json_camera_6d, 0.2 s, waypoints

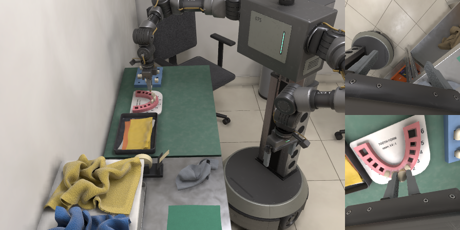R -120 -154 1779, 5 78 63, 12 -63 77, 18. L 405 161 1279, 5 77 63, -89 32 -33, 108. Base. Camera 1096, -5 -78 -63
{"right": {"position": [-0.120, -0.154, 1.779], "rotation": [-0.992, -0.036, 0.122, 0.117, -0.627, 0.770], "gripper": 0.018}, "left": {"position": [0.405, 0.161, 1.279], "rotation": [0.454, 0.548, -0.702, -0.890, 0.321, -0.325], "gripper": 0.108}, "base": [0.000, 0.000, 0.000]}

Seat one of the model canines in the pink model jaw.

{"right": {"position": [-0.124, -0.120, 1.739], "rotation": [-0.981, 0.154, -0.119, -0.189, -0.610, 0.769], "gripper": 0.000}, "left": {"position": [0.406, 0.161, 1.279], "rotation": [0.463, 0.545, -0.699, -0.885, 0.327, -0.332], "gripper": 0.108}, "base": [0.000, 0.000, 0.000]}
